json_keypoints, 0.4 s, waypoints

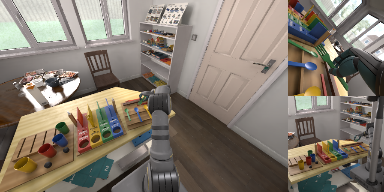R 534 -218 113, 32 23 -92, 72 57 39, 10, tips 13 28 105, 17 51 106, 4 49 105. Base. Head -33 39. Camera 11 111 661, 65 -43 -63, -55 -83 0
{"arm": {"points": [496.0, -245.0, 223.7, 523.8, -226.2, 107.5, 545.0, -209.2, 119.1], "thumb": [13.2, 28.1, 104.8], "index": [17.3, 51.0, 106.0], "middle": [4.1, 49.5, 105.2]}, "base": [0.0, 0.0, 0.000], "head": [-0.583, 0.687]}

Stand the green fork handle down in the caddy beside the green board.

{"arm": {"points": [523.9, -167.0, 254.7, 576.9, -123.1, 155.9, 592.8, -120.4, 167.6], "thumb": [13.2, 35.1, 102.9], "index": [17.1, 47.7, 105.0], "middle": [4.2, 45.7, 103.5]}, "base": [0.0, -0.1, 0.000]}
